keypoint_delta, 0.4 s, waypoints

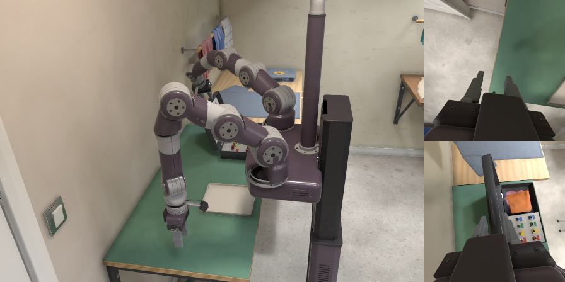R -67 744 1914, 25 81 52, 97 -18 -19, 34. L -154 880 969, 1 100 0, 21 0 98, 48. Base. Camera 1040, -3 47 88, 100 6 0

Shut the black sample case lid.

R495503500503498503503498501 L501500500 B500500500
